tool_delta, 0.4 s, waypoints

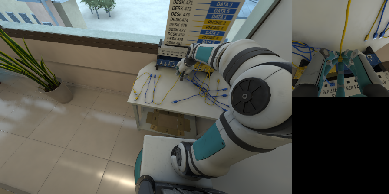R 260 481 572, 4 90 44, -24 -42 87, 17, tips 0 -16 145, 15 -4 146, 8 10 147, -11 17 145, -12 -5 148. Base. Camera 616, 0 81 59, 100 0 0

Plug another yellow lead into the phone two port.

R412483490482486496485t500510494i482504490m489485488r508487492l521507487 B500500500
